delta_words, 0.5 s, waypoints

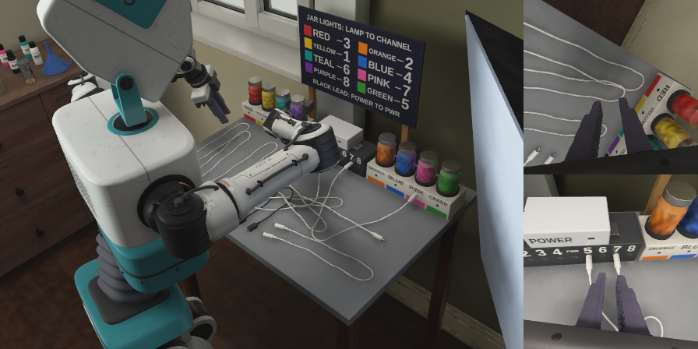R 115 940 1222, 54 76 36, 53 2 -85, 17. L -198 909 1451, 31 92 24, 12 -29 95, 26. Base. Camera 1801, -5 62 78, 100 9 0

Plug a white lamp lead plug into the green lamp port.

R right 35 down 1 near 127 tipnear 3 cw 50 tipleft 3 L right 0 B500500500
